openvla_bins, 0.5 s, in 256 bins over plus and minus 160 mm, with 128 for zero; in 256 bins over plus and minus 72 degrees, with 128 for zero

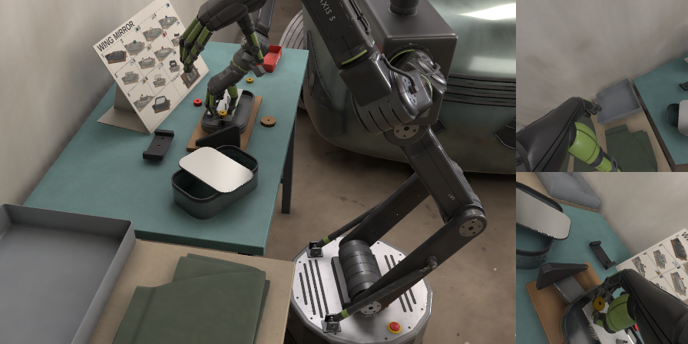R -103 -178 1627, 0 76 65, -96 19 -23, 21, tips 15 28 125, 24 65 126, 6 64 125, -10 40 66, -22 39 59. L -57 -191 923, -1 77 63, 100 -5 7, 96, tips 15 12 123, 21 -106 124, 4 -106 125, -13 -107 122, -28 -104 102. Base. Camera 1791, 1 -77 -63

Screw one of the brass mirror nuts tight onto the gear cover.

128 127 128 127 104 108 8 130 140 124 127 124 126 128 124 126 128 128 126 128 128 126 128 128 128 128 128 128 255 128 128 128 128 128 128 128 128 128 128 128 128 128 128 128 128 128 128
